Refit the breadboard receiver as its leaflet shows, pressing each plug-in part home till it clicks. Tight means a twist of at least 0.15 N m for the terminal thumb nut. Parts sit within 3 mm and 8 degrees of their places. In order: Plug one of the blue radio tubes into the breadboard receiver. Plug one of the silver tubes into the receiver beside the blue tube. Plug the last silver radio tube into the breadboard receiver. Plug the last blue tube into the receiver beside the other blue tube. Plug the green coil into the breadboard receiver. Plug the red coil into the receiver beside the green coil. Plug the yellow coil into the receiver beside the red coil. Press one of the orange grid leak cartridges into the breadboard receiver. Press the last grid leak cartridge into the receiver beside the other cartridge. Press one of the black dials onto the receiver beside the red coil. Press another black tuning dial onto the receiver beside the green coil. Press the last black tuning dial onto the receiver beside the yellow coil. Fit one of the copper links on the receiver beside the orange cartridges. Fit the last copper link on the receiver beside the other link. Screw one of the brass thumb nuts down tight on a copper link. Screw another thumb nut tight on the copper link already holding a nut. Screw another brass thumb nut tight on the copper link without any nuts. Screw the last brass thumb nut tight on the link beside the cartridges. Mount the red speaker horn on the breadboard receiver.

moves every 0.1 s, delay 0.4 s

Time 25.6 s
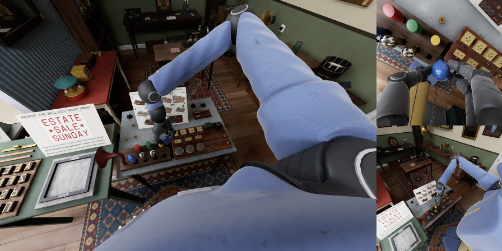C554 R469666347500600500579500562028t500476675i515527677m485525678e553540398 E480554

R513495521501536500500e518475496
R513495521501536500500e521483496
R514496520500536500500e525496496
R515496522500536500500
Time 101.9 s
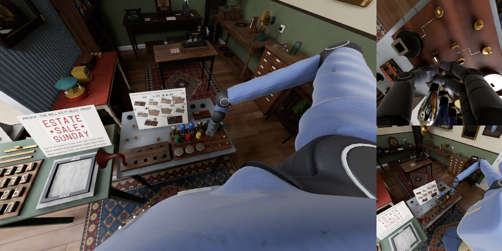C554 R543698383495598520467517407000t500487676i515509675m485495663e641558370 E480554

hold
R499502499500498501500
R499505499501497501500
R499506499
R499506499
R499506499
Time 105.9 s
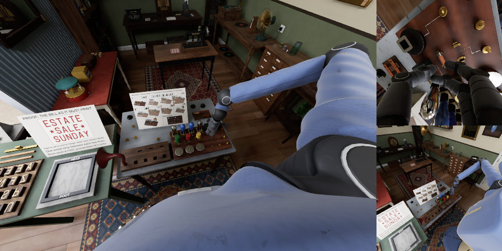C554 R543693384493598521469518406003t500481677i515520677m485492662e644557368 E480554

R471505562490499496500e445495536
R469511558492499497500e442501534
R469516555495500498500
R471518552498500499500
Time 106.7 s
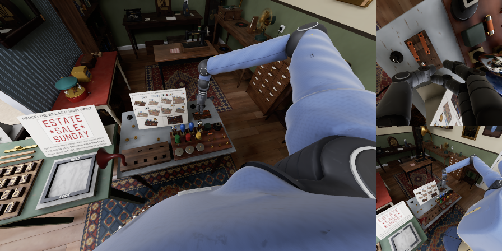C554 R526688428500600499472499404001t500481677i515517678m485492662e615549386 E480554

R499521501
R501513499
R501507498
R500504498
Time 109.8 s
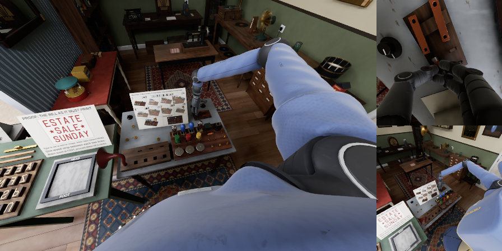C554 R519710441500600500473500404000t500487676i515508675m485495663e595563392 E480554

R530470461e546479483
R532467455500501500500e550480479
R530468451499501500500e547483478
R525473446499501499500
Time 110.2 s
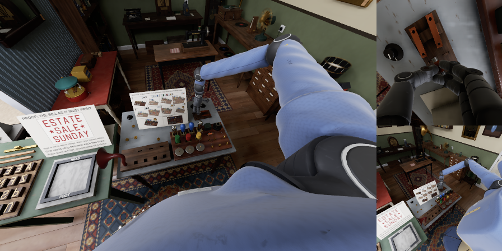C554 R523703436500600500472500404000t500487676i515508675m485495663e602559391 E480554

R521478441499502499500
R517485438e534494479
R514493436e528497482
R511501437498501500500e523501484
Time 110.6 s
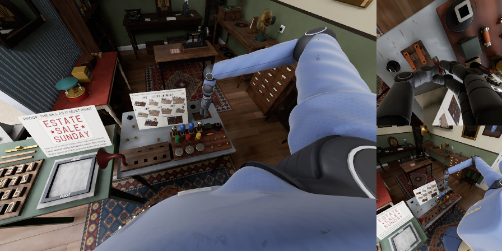C554 R536689418499600501471501404000t500487676i515508675m485495663e622551383 E480554

R509508440
R506515448
R504524458499501499500
R502526476
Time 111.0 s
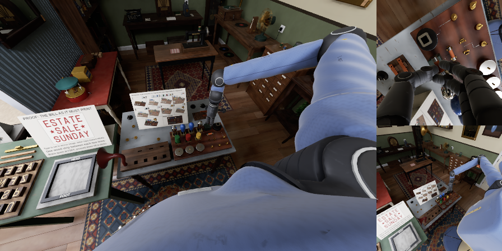C554 R543684392500600501469501405000t500487676i515508675m485495663e636548374 E480554

R500526490
R500520497e500508500
R500512498e501504499
R500506498e503501498
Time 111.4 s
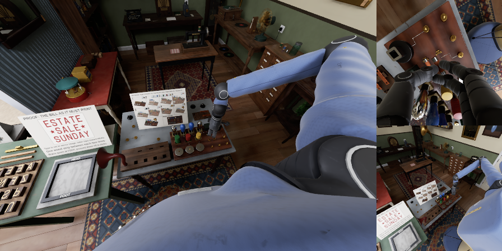C554 R546691372500600500468500405000t500487676i515508675m485495663e641554371 E480554

Re503499498
R499502499
hold
hold
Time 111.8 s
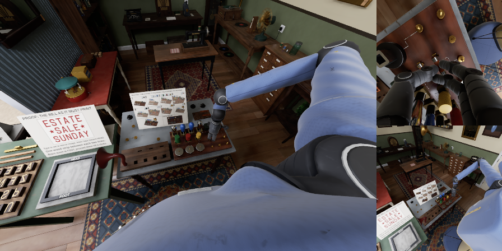C554 R546698371500600500468500405000t500487676i515508675m485495663e639557371 E480554

R500500499
hold
hold
hold
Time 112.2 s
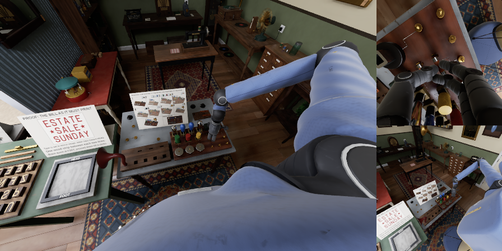C554 R546699371500600500468500405000t500487676i515508675m485495663e639558372 E480554

R499502500501500501500
R499505500
R500506499
R499505499
R499505499
R499506499
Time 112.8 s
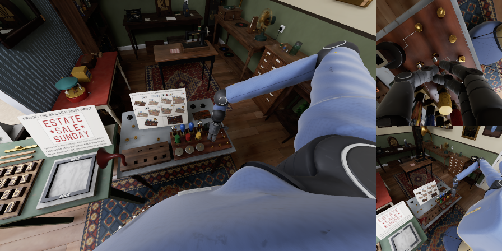C554 R546699372499600501468500405000t500487676i515508675m485495663e639558371 E480554

R500506498
R500505498
R500505499
R499507499
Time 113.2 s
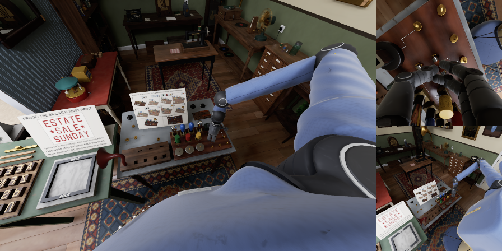C554 R546702372499600501468500405000t500487676i515508675m485495663e639559371 E480554

R499508499
R499508499
R499500499
R500500499
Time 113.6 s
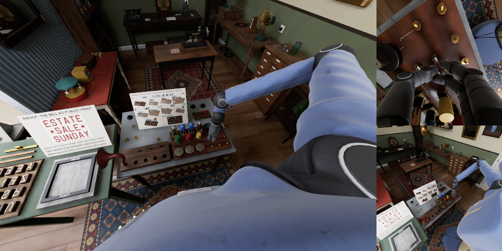C554 R546704372499600501468500405000t500487676i515508675m485495663e639560372 E480554

hold
hold
hold
hold
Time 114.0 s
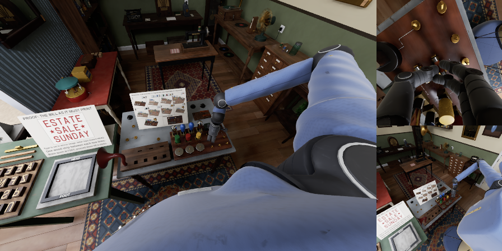C554 R546704372499600501468500405000t500487676i515509675m485495663e638561372 E480554

Rt500511495i500490495
Rt500489500i500515502
Rt500484499
Rt500484499i500515502
Rt500497501i500506502
Rt500505501i500497501
Rt500508501i500494501
hold
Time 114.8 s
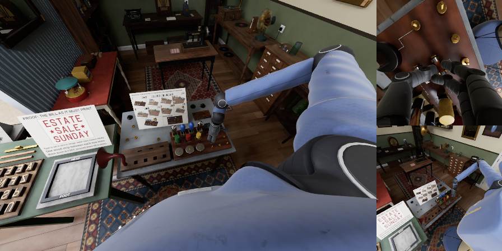C554 R546704372499600501468500405002t500480676i515517676m485492662e639561372 E480554

hold
hold
Rt500501500
hold
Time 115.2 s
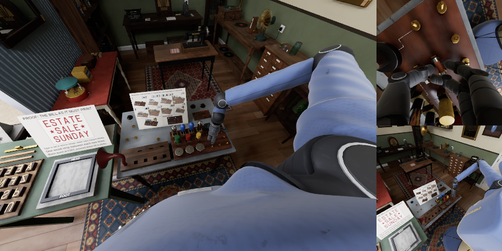C554 R546704372499600501468500405006t500478676i515520678m485491661e639561372 E480554

R499498498
R499487498
R499478499
R500483499
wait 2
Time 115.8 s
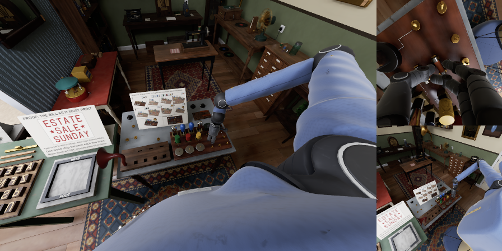C554 R546704372499600501468500405003t500479677i515517678m485491662e639561371 E480554

R499500499
R499499500t500497500i500505500m500526513
R499493505t500489500i500513501m500535514
R500486513i500513500m500536514
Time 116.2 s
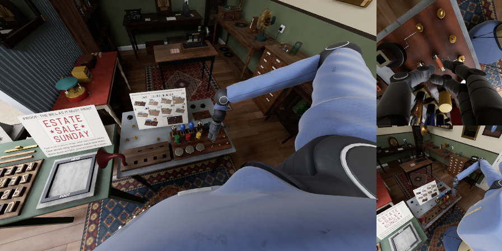C554 R546698372499600501468500405003t500479677i515517678m485491662e641558371 E480554

R500476530500497500500
R499471546500493500500
R498475559500487500500e495480505
R496484565500482499500e485483511
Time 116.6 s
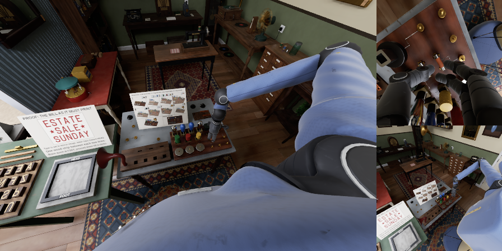C554 R546697373499600501468500405017t500476677i515521678m485509672e641557370 E480554

R494495568500478499500e477490517
R492503568500476499500
R492508568501475499500
R491508569502474500500
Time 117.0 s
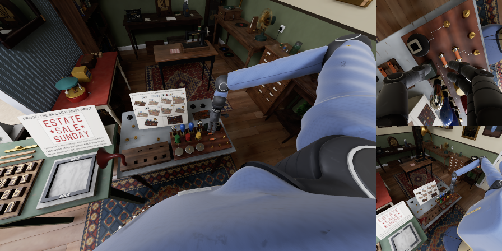C554 R546686391498600501478500403040t500468677i515530678m485530678e641551371 E480554

R490509568502474500500e460498523
R490509568501475500500
R490509567501476500500
R491511563502478500500e452506520
